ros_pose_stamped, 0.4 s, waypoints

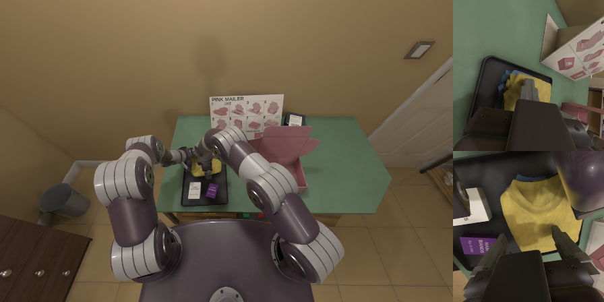R 479 98 793, 12 0 -99, 99 8 12, 94. L 571 170 798, 58 -49 -66, 6 -78 63, 0. Base. Head 0 54. Camera 17 2 1605, 58 0 -81, 0 -100 0
right_pose: {position: {x: 0.4790, y: 0.0978, z: 0.7930}, orientation: {x: 0.678, y: 0.733, z: 0.039, w: 0.044}}
right_gripper: {position: 0.0939}
left_pose: {position: {x: 0.5710, y: 0.1699, z: 0.7984}, orientation: {x: 0.901, y: 0.128, z: 0.276, w: 0.308}}
left_gripper: {position: 0.0000}
base: {forward: 0.0000, left: 0.0000, turn_left: 0.000}
head: {pan: 0.000, tilt: 0.950}

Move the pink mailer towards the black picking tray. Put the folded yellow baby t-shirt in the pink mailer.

right_pose: {position: {x: 0.4790, y: 0.0971, z: 0.7853}, orientation: {x: 0.679, y: 0.732, z: 0.039, w: 0.041}}
left_pose: {position: {x: 0.5706, y: 0.1710, z: 0.7937}, orientation: {x: 0.902, y: 0.127, z: 0.272, w: 0.310}}
base: {forward: 0.0000, left: 0.0006, turn_left: 0.000}
